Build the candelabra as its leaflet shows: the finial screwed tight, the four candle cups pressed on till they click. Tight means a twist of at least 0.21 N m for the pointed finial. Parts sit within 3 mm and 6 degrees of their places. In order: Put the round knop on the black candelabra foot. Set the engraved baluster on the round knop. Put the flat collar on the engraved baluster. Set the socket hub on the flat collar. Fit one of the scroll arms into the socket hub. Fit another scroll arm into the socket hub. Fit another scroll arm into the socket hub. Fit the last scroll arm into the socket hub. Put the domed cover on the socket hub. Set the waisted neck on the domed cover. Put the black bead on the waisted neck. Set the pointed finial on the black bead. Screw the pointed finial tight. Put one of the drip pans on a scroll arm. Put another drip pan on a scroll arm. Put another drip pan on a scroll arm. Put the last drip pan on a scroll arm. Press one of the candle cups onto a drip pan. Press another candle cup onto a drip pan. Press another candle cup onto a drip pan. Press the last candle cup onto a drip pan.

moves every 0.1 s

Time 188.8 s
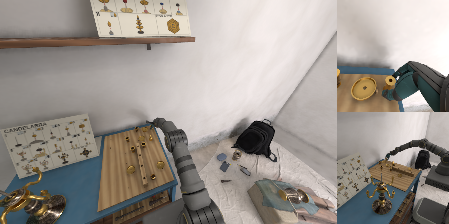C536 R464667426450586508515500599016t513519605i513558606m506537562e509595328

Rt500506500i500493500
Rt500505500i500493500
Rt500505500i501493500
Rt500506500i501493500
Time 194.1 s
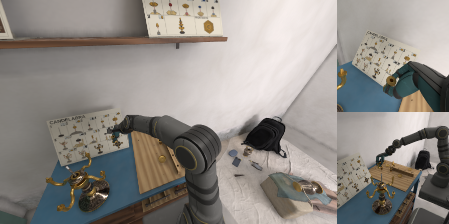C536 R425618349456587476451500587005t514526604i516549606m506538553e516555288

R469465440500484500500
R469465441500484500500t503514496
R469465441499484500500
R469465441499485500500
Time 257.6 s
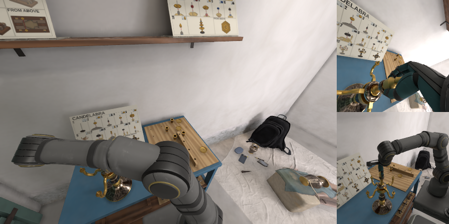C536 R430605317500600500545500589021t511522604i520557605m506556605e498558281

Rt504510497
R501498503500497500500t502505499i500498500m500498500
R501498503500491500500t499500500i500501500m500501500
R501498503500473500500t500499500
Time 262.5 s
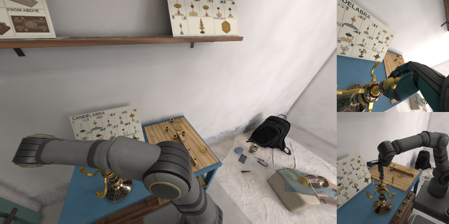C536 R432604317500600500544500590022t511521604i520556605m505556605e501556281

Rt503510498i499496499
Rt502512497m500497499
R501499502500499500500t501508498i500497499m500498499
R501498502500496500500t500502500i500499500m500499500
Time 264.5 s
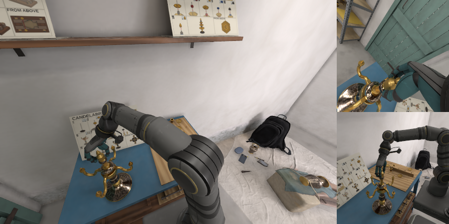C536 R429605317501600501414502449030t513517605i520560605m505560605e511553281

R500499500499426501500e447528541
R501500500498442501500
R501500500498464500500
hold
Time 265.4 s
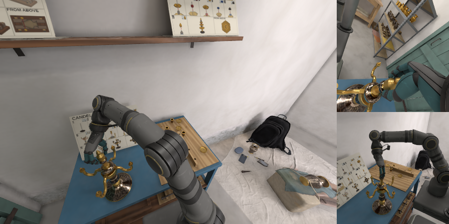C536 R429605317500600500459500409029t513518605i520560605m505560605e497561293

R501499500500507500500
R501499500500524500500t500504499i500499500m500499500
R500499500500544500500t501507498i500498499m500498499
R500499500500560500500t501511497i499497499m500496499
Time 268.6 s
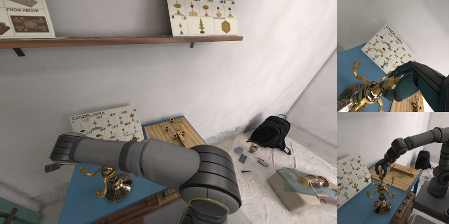C536 R429605317501600499462502592028t513519605i520559605m505559605e515552274

R501498501501427501500t500499500m500501500
R500498502501430502500i500501500
R500497503501431503500
R500497503500432502500
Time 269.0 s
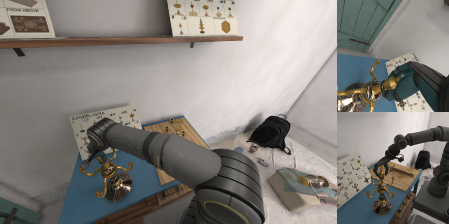C536 R430605317502600500409502542029t513518605i520560605m505560605e522551271

R499497502500431502500
R499498501499429502500
R499498501499426502500
R499498501499425502500
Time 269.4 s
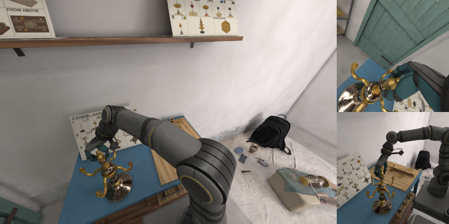C536 R430605317502600501405502470030t513518605i520560605m505560605e515552278

R499498501499424502500e449520540
R500499501498425502500
R501500500498438501500
R501500500498459501500
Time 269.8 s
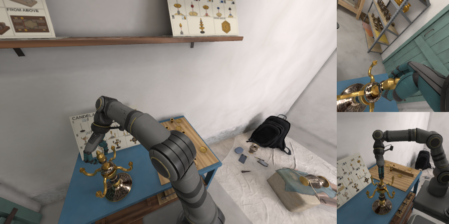C536 R429605317500600501450501414030t513518605i520560605m505560605e501559290

hold
hold
hold
R501500501
Rt500502500
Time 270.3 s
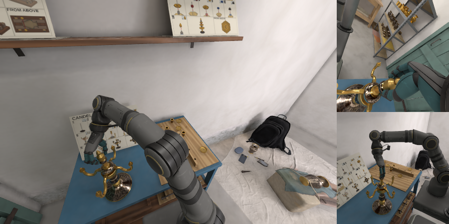C536 R429605317500600500460500409030t513518605i520560605m505560605e497561293

R501500501500502500500t500505500i500496500m500495500
R501500501500506500500
R501499501500520500500t500502500i500501500m500500499
R500499500500540500500t500505499i500501500m500500499
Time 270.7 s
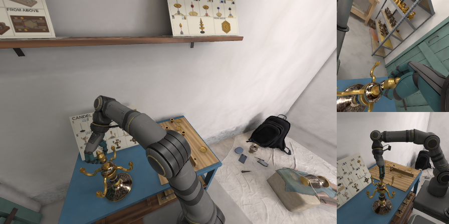C536 R429605317500600500451500413025t512520605i520558605m505558605e498561292

R500499500500557500500t501509498i500498500m500498499
R501499500500568500500t501511497i500496499m500496499
R501499500500573500500
R501499500500574500500t503512497i499495499m500495499
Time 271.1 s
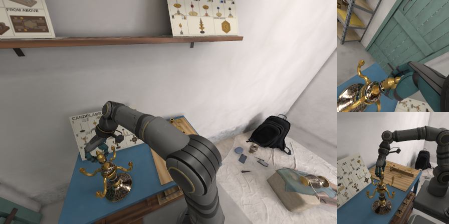C536 R429605318501600500407501465022t510523604i520558605m506557604e511554281

R501499500500573501500
R501499500500571501500t505510498
R500499500501569501500
R500498500501568501500
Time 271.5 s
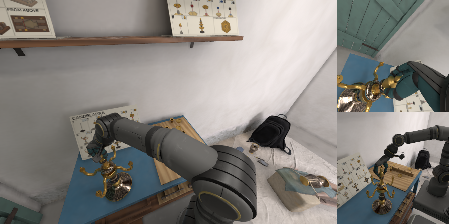C536 R430605318502600499407502538021t510524604i520558605m506557605e521551273

R499499500502569501500
R499499500502571501500
R499498501502573501500
R499498502502574501500
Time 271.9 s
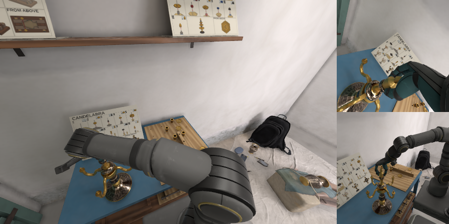C536 R430605317501600498457503590021t511524604i520558605m506557605e519552272

R499498502503575501500
R500498502503575500500
R500499502502569500500
R501499502502549500500t506510498m499497499
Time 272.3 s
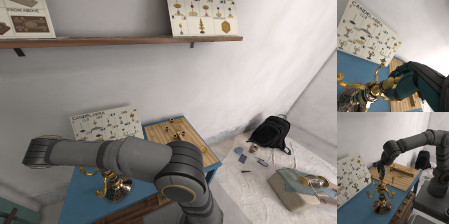C536 R430605317500600499530501595021t510523604i520557605m506556605e504555279

R501499502t506509498i499497499
R501499502501512499500m500498499
Rt506508498i500498499
Ri500497499
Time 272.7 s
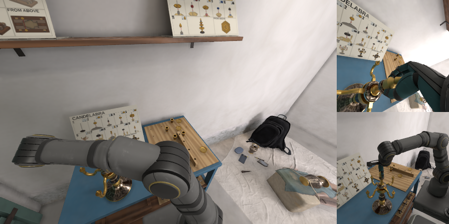C536 R430605317500600500545500589021t511522604i520557605m505556605e498558281

Rt506510498i500496499
Rt506512497m500497499
R501500501500500500500
hold
hold
Ri499495499
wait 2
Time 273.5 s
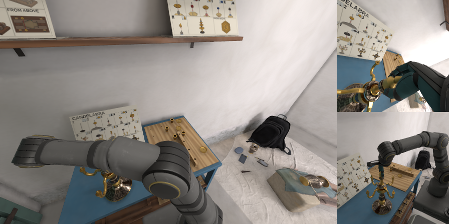C536 R430605317500600500545500589021t511523604i520557605m506556605e498558281

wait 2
R500499503500497500500t505509498i499496499
R500498503500491500500t502504500i500498500m500499500
R500498504500473500500t500499500i500501500m500501500
R500498503500453500500t500499500
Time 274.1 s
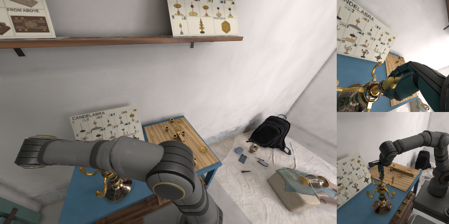C536 R430605318500600500533500594024t511521605i520558605m506556605e500557280

R500499502500437500500t500499500i500502500m500502500
R501499501500429500500t500499500i500503500m500503500
R501499501500426501500i500502500
R501499501500426501500t500499499
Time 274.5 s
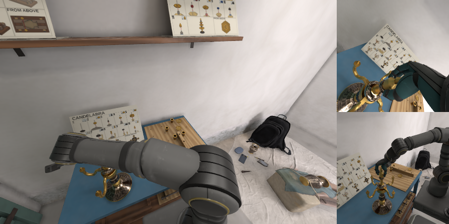C536 R429606317501600499461502592027t511520605i520560605m506559605e515552274

R501498501500428502500
R500498502501430502500t501499500m500501500
R500497503501432502500
R499498503501432502500
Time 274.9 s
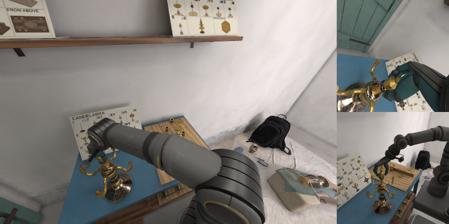C536 R430606317502600500409502542029t512518604i520560605m506560605e522551271

R499498502500431502500
R499498501499428502500
R499498500499426502500t501500500
R499498500499425502500
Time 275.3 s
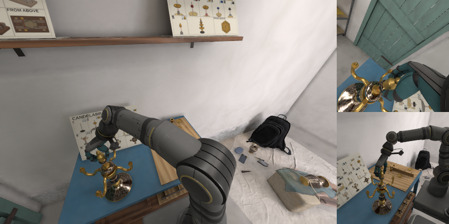C536 R429605317502600501405502470029t512518605i520560605m506560605e515552278

R500499500498425502500
R501499501498425501500
R501500501498438500500
R502500501498459500500
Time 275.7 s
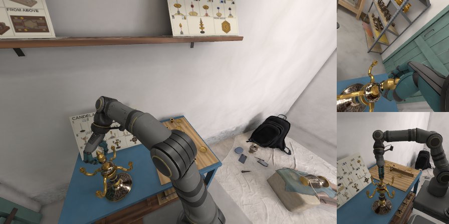C536 R429605317500600501450501414029t513518605i520560605m506560605e501559290

R502500501
hold
hold
hold
R501500500500501500500t500501500
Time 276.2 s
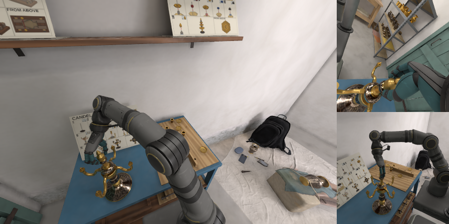C536 R430605317500600500460500409029t513518605i520560605m506560605e498561294

R501499500500504500500t500505500i500496500m500496500
R501499500500510500500
R500499501500528500500i500496500m500496500
R500500501500547500500t500503499i499500500m500501500
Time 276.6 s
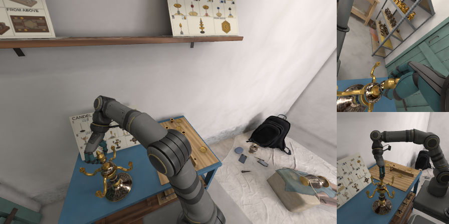C536 R429605317500600500451500413024t512521605i520557605m506558605e500560292

R500499500500562500500t501507498i499499499m500499499
R501499500500570500500t502511497i499497499m500498499
R501499500500573500500
R501499500500574500500t504511498i500496499m500496499
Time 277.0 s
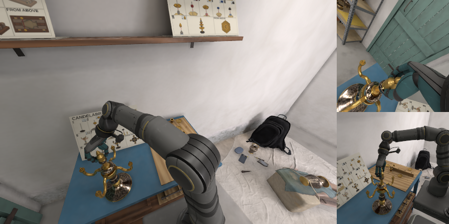C536 R429605317501600500407501462022t510522604i520557605m506557604e512553281

R501499501501573501500i500495499
R501499501501571501500i499495499
R500499501501569502500t506509498m499495499
R500498500501568502500
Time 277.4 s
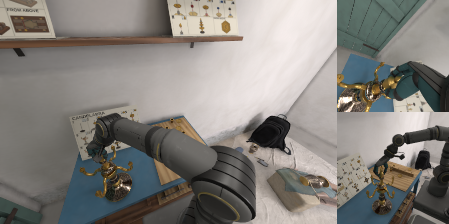C536 R430606318502600499407502536020t509524604i520558605m506557605e522551272

R499498500502569501500
R499498500502571501500
R499498502502574500500
R500497502503575501500
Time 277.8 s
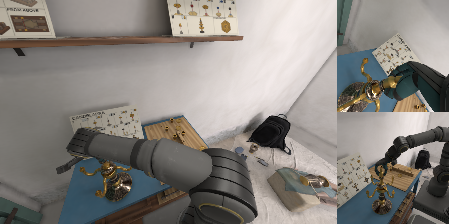C536 R430606317501600498454503589021t511524604i520558605m505557605e518552272

R500497502503576500500
R500497502503575500500t507509498i499494499
R499498501502562500500e447519519
R500499502502541499500
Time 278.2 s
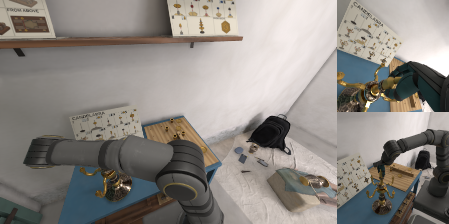C536 R430605317500600499529501596020t508523604i520557605m505555604e503556280

Rt510510497m500499499
Rt509509498
Ri499496499
R500499502500501500500t508510498
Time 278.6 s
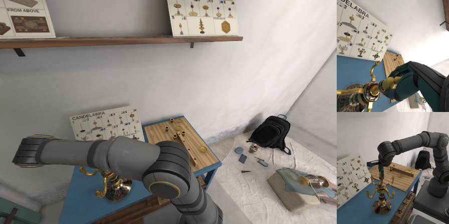C536 R430605317500600500545500589021t510522604i520557605m505555604e498558281

R501500501500500500500i499495499
hold
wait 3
R501500501500500500500
hold
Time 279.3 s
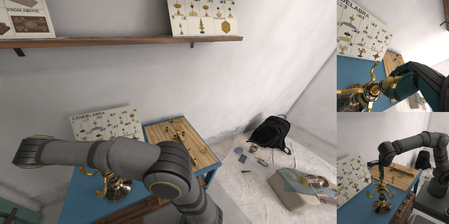C536 R430605317500600500545500589021t511523604i520557605m505555604e498558281

hold
hold
R500499503500498500500t505506499i499496499m500499500
R499499504500492500500t501501500i500499500m500499500
R499499504500474500500t500499500i500501500m500501500
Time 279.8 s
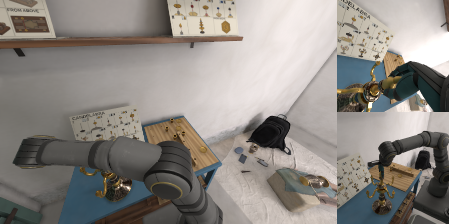C536 R430605317500600500541500591022t511522604i520557606m505555604e499557281

R499499503500455500500t500499500i500502500m500502500
R500499502500439500500t501499500i500503500m500503500
R501499501500432500500t501499500i500503500m500503500
R501499501500429500500t500498500i500503500m500503500
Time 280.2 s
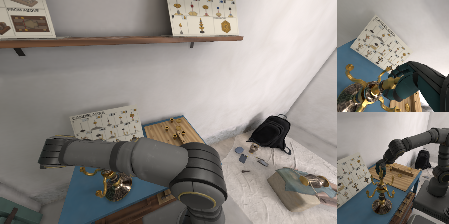C536 R429605318501600499482501598027t511519604i520560606m505558604e511553276

R501499501500428501500m500501500
R501499501500429501500t500498500m500501500
R501498501500430502500t501499500m500501501
R500498502500431502500t501499500m500502501
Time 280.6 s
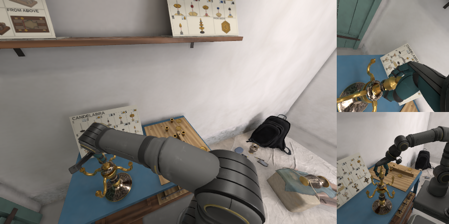C536 R430606317502600499420502560031t512518604i520562606m505560605e522551271

R500498502500432502500
R499498502500431502500
R499498501500429502500
R498498501499428502500
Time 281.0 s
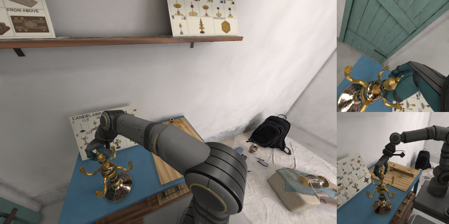C536 R430606317502600501400502492031t512517604i520562606m505561605e519552275

R499498501498427502500
R499498500498427502500
R500499501498428501500
R501499500498444501500
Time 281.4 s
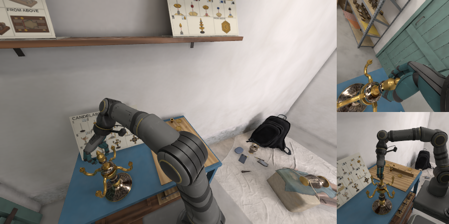C536 R429605317500600501433501426031t512517604i520562606m505561605e506556286

R502500501498465500500
R502500501
R502500500499494500500
hold
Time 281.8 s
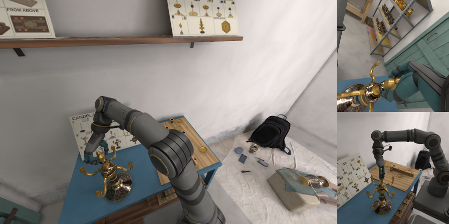C536 R430605317500600500451500413031t512517604i520562606m505561605e500560292

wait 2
Rt501502500i500497500m501499500
Rt501505500i500494500m501493500
Rm500490500
Rt500505500i500494500m500495500
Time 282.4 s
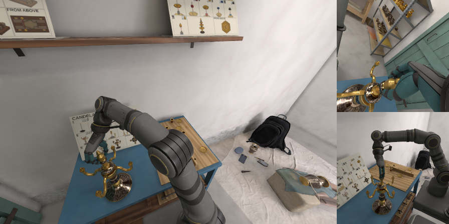C536 R430605317500600500451500413024t513520605i520557606m506557606e500560292

Rt500499500i500494500m500501500
Rt501510498i499495499m500495498
Rt502522493i498491496m499489495
Rt502524492i498490496m499488495
R501499501500501500500t502524492i498489496m499488495
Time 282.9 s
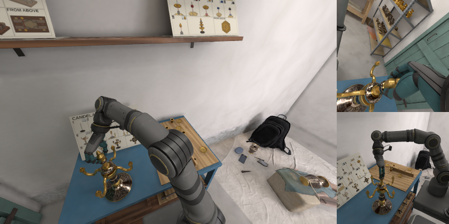C536 R430605317500600500451500413020t513522604i520555605m505556605e500560292

R500499501500509500500
R500499501500521500500
R500499501500530500500t503524491i499488496m500487495
R500499501500536500500t504527489i498486495m500486494
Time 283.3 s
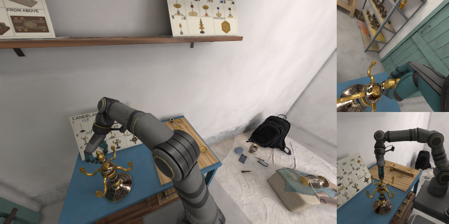C536 R430605317500600500435500424020t510522604i520554605m505556605e503558289

R500499501500538501500t506530488i498486495m500484493
R500499501500539501500t507531487i497485495m499483493
R500499501500539501500
R500499502500539500500t509531486i497486495
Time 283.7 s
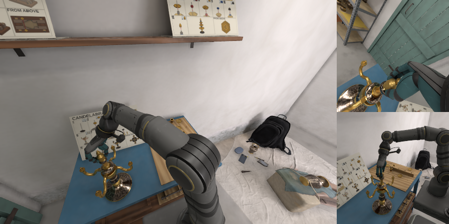C536 R429606317500600500410500455019t508523604i520552605m505556605e510554283

R500499502500540500500
R500499503500540500500
R500499503500540500500t511531487m500482492
R500499503501539501500
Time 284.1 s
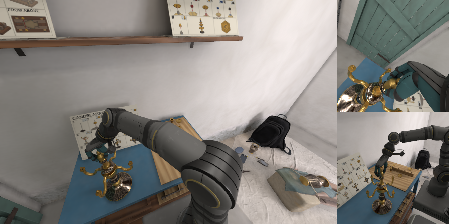C536 R429606317500600499400500495019t508523604i520552605m506557606e517552277

R500498504501530501500
R500498504501519501500t512531486
hold
R501498504500504500500t514531486m497481491
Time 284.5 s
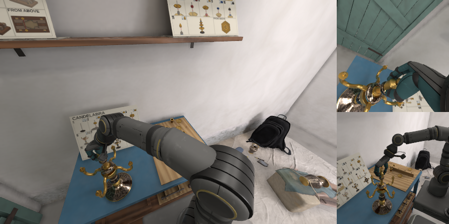C536 R429605317500600500401500515018t507523604i520552605m508557606e521551273

hold
hold
R501499504500514500500t515531486
R501499504500524500500
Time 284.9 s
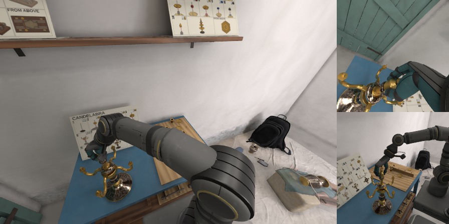C536 R429605317500600500402500520019t510523604i520552605m508557606e521551273

R501499504500524500500
R501499504500517500500
hold
Rt501523489m497480490
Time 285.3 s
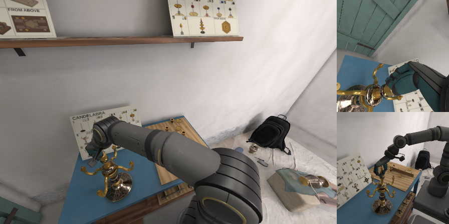C536 R432604317500600500407500537000t524543597i519547603m506550603e526550272

Rt493510496i499490497m498487495
Rt492507498i499491497
R502499501500500500500t492506498m499489496
Rt493508497i499490496m499488495
hold
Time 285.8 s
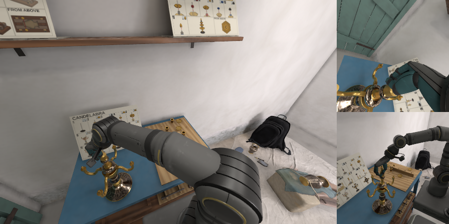C536 R431604317499600500407500537000t523542598i519547604m506549604e525550272

Rt493509496i499489496
R503500502m498487494
hold
Rt494506497i498491496m498490495
Rt494492502i499502500m499500498
Rt491477504i500513501m500511500
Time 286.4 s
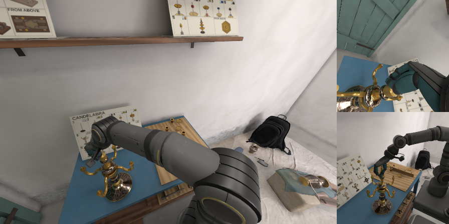C536 R431604317499600500407499537000t523542599i519547605m506549605e525550272

Rt491471505i501516501m500513500
Rt490469505i501514501m500514501
Rt489470504i500508500
Rt489470503m500503500
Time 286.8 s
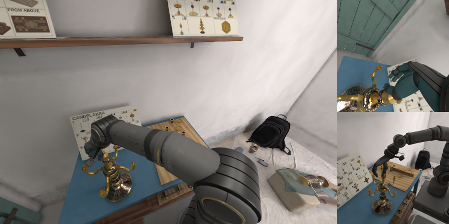C536 R431603317499600500407499538022t518528601i520563606m506563605e525550272

Rt488471502
Rt489473501
Rt490481499
Rt501504501
